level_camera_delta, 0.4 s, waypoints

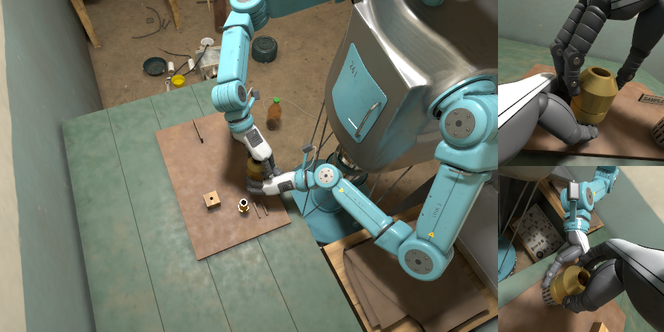R 49 770 428, 0 100 -1, 63 -1 -78, 53, tips 15 12 125, 24 80 126, 7 81 126. L 50 838 426, -53 59 61, 76 0 65, 42, tips 15 -17 124, 21 -74 125, 4 -75 125. Base. Camera 1664, 3 88 48, 100 -3 0

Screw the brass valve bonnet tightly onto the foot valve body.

R500501500501519500483t502519497i499490499m499490498 L500499500500490500485t504461487i499525492m501515496 B500500500
